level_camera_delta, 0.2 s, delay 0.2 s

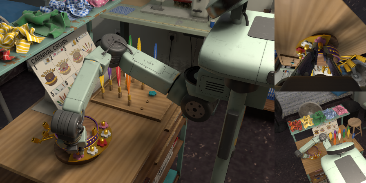R -203 769 797, -4 86 51, -100 0 -9, 15. Base. Camera 874, 0 56 83, 100 -1 0

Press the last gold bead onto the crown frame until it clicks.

R500503500500500500495 B500500500
